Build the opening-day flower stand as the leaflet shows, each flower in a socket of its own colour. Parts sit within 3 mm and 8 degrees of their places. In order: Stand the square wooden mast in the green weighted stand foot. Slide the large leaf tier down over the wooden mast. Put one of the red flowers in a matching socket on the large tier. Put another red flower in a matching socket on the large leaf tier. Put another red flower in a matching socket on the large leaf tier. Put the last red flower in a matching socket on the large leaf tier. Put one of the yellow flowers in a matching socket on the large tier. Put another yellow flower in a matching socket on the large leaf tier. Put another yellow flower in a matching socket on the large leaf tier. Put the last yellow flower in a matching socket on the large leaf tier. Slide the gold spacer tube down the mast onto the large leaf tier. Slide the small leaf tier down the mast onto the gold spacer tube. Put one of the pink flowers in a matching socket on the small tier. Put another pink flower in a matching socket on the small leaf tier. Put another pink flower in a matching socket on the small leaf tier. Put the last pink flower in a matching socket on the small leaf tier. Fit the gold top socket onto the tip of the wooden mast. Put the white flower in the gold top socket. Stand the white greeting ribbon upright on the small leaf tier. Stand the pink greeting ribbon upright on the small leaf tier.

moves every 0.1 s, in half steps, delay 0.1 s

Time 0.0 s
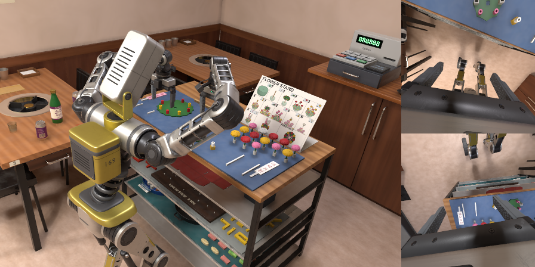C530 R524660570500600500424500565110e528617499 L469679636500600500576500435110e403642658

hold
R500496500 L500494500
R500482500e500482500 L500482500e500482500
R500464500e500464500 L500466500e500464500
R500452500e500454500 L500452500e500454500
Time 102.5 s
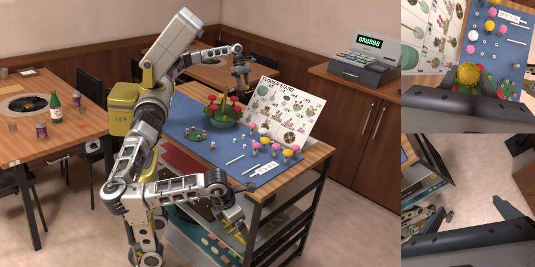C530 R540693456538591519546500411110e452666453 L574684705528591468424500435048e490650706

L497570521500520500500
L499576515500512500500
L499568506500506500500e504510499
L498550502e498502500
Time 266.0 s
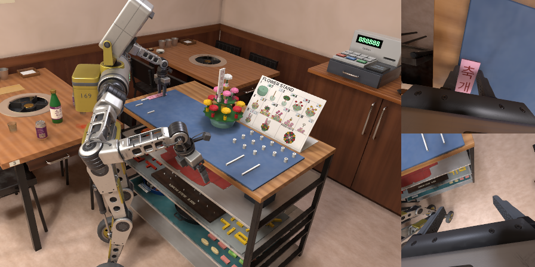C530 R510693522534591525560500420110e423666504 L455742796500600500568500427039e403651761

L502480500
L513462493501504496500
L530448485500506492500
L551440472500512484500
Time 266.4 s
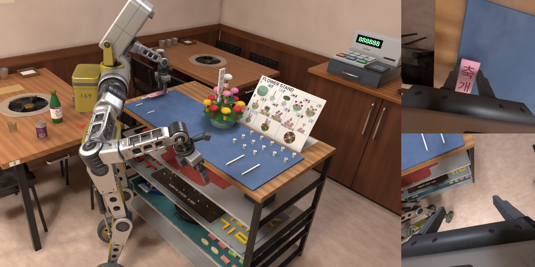C530 R510693522534591525560500420110e423666504 L457737795502600500567499426039e403648761

L573440461499516476500
L582438455498518474500
L584436453498520472500
L582434453500520471500
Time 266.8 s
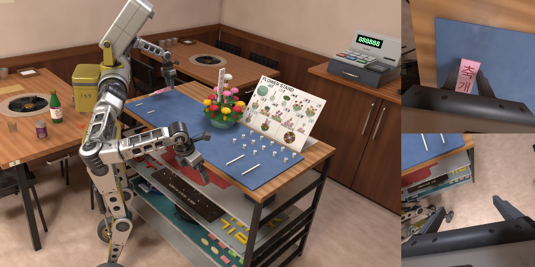C530 R510693522534591525560500420110e423666504 L472724787518598498557488419039e402641761

L582434453500520471500
L581434451499520469500
L579434450499520469500
L577430450499520469500
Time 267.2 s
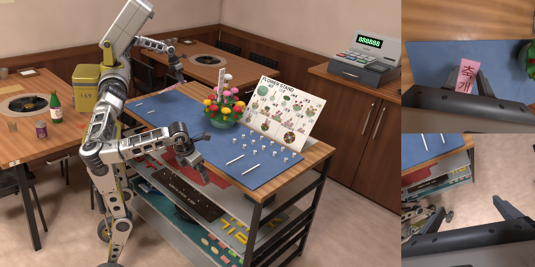C530 R510693522534591525560500420110e423666504 L490710776539592494540477411039e401640761

L577428450499520469500
L575430449499520469500
L572430447499522469500
L571430449499522469500
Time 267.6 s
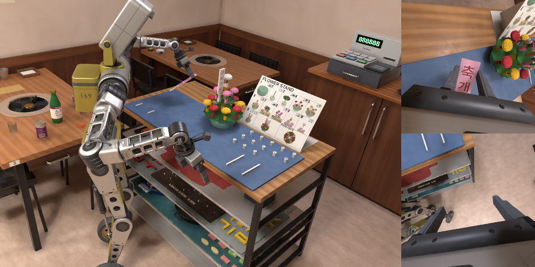C530 R510693522534591525560500420110e423666504 L506694765557581487521471407039e403645761

L571430449499520469500
L569432450499520467500
L565432451499520467500
L563432451499522469500
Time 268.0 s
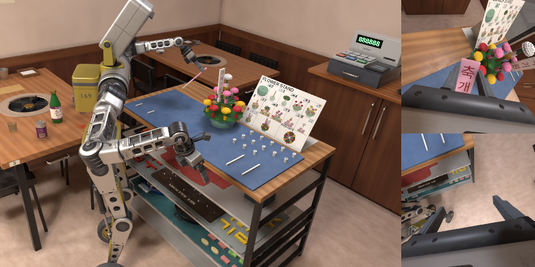C530 R510693522534591525560500420110e423666504 L522678753572564475496468405039e413661761

L561434452501522469500
L559436452501520469500
L557436453499520469500
L555436453499520469500
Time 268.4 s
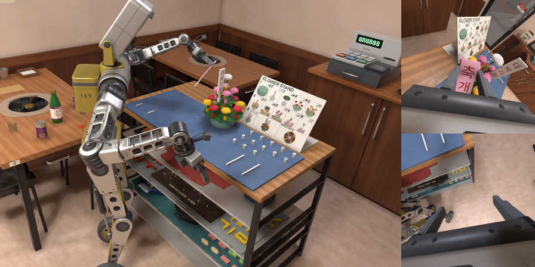C530 R510693522534591525560500420110e423666504 L533665744579550465477471407039e422667758

L554438455499520467500
L552440456499520467500
L552442458499522469500
L550444458499522469500
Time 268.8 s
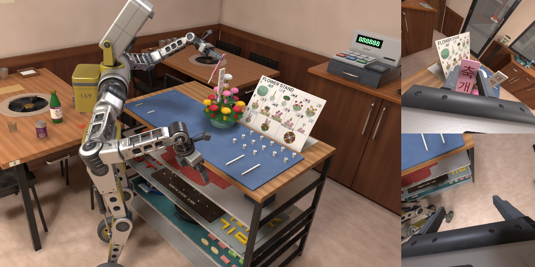C530 R510693522534591525560500420110e423666504 L544652735582531452457478412039e436672753

L548446459499520469500
L547446461499520469500
L545450463499520469500
L542466468500518473500
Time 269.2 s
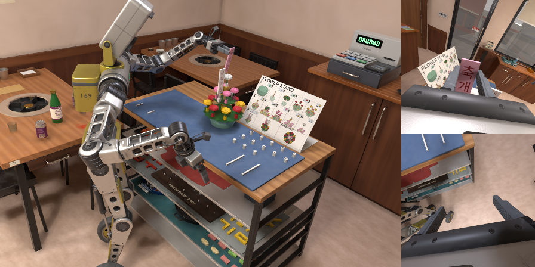C530 R510693522534591525560500420110e423666504 L555641726578513439440490421039e450671745

L535484474501514477500
L523512483500510484500
L514536489500506490500
L507542496
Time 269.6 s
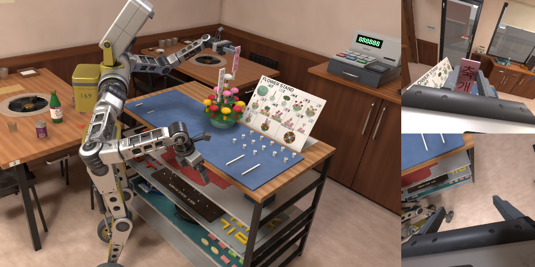C530 R510693522534591525560500420110e423666504 L561640721573501431431500427039e460670737

L502530500500500498500
hold
L500504500
hold
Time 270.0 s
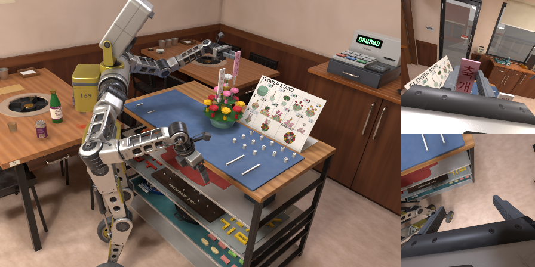C530 R510693522534591525560500420110e423666504 L562645721572500431431501428039e460673736

hold
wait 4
L495510497
L492522493
L488538490
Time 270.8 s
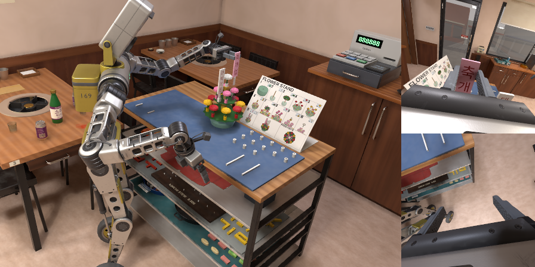C530 R510693522534591525560500420110e423666504 L561646720572500431431501428039e459674736

L485546489500502498500
L490544494
L497530497
L500516498
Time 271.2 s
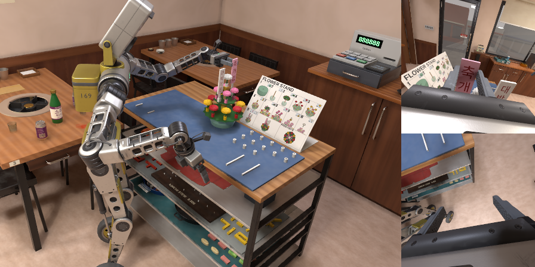C530 R510693522534591525560500420110e423666504 L559655719572500431431501428039e456681735

hold
hold
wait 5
L500500502
L500504502
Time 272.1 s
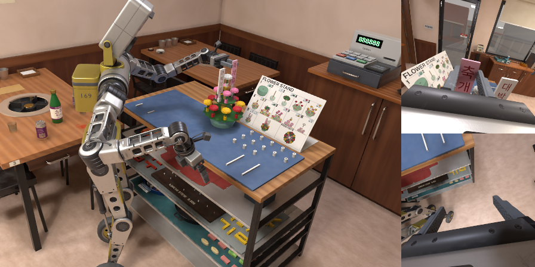C530 R510693522534591525560500420110e423666504 L559656719572500431431501428039e456682735

L500508500
L500512500
L500512500
L500518500
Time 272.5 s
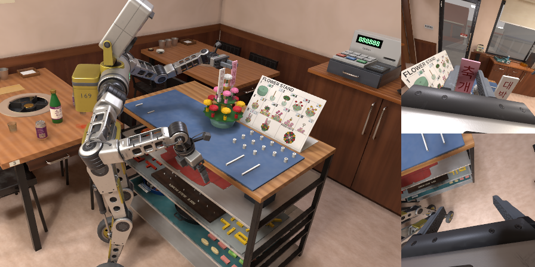C530 R510693522534591525560500420110e423666504 L559658719572500431431501428039e455682735

L500522500
L500520500500498502500
L500514500
L498508500
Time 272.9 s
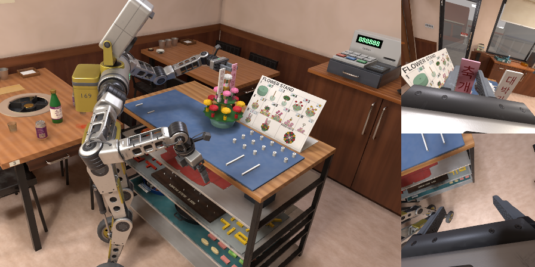C530 R510693522534591525560500420110e423666504 L559662719572500431431501428039e455684734

hold
L500500500
hold
hold
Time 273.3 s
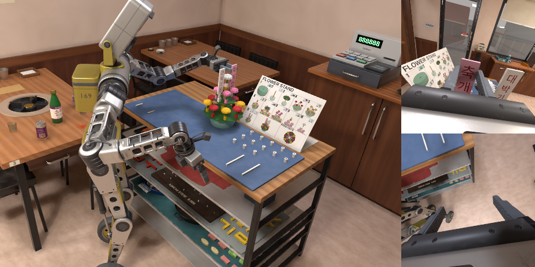C530 R510693522534591525560500420110e423666504 L559663719573500431431501427039e454685734

hold
L500500500498500500521
hold
hold
hold
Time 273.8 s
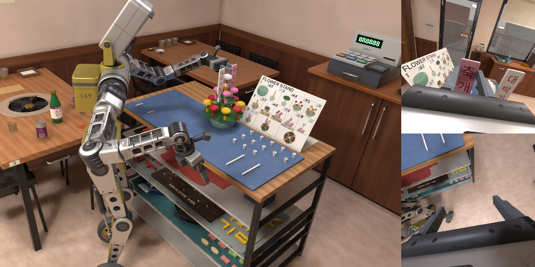C530 R510693522534591525560500420110e423666504 L559662719573500431431500427039e454685734

hold
hold
L498500500
L495500505
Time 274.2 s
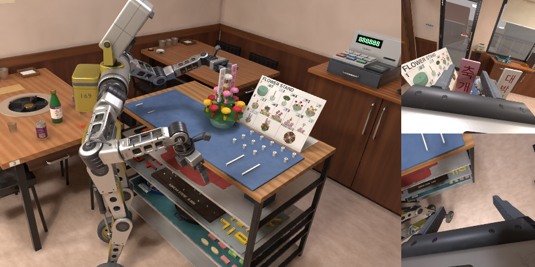C530 R510693522534591525560500420110e423666504 L559663719573500431431500427060e454685734

L490500510
L485498516
L482498518e483500516
L483500516e483500516
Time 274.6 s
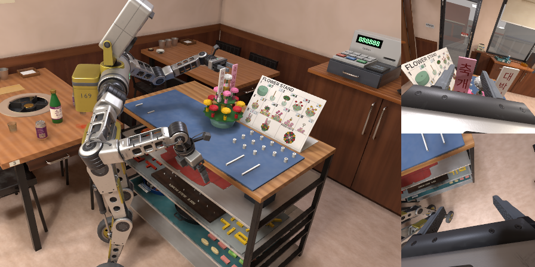C530 R510693522534591525560500420110e423666504 L556662721573500431431500427060e453685735

L488502511
hold
hold
hold
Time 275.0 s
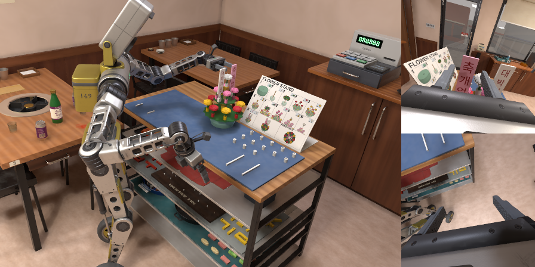C530 R510693522534591525560500420110e423666504 L554663723573500431431500427060e450685737

hold
hold
hold
hold
